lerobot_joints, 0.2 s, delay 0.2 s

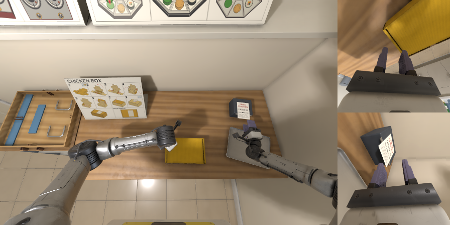R joints 22 62 -83 87 -65 -55 56, 437 -470 122, 96 -13 -24, 24 -4 97, 40. L joints 34 19 -77 110 38 -98 34, 323 11 170, 0 0 -100, -72 -69 0, 30. Torso joints 612. Base. Head 0 69. Camera 216 0 885, 36 0 -93, 0 -100 0
{"right_j1.pos": 22.1, "right_j2.pos": 62.4, "right_j3.pos": -83.1, "right_j4.pos": 86.5, "right_j5.pos": -64.5, "right_j6.pos": -54.8, "right_j7.pos": 55.8, "right_grip.pos": 42, "left_j1.pos": 34.0, "left_j2.pos": 19.1, "left_j3.pos": -76.8, "left_j4.pos": 110.0, "left_j5.pos": 37.8, "left_j6.pos": -98.0, "left_j7.pos": 34.3, "left_grip.pos": 32, "t1.pos": 611.9, "forward.pos": 0.0, "left.pos": 0.0, "turn_left.pos": 0.0, "pan.pos": 0.1, "tilt.pos": 68.8}

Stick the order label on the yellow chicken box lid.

{"right_j1.pos": 23.7, "right_j2.pos": 56.3, "right_j3.pos": -83.6, "right_j4.pos": 75.3, "right_j5.pos": -68.2, "right_j6.pos": -51.7, "right_j7.pos": 61.3, "right_grip.pos": 42, "left_j1.pos": 34.0, "left_j2.pos": 19.1, "left_j3.pos": -76.9, "left_j4.pos": 109.9, "left_j5.pos": 37.7, "left_j6.pos": -97.9, "left_j7.pos": 34.2, "left_grip.pos": 32, "t1.pos": 612.5, "forward.pos": 0.0, "left.pos": 0.0, "turn_left.pos": 0.0, "pan.pos": 0.1, "tilt.pos": 68.8}
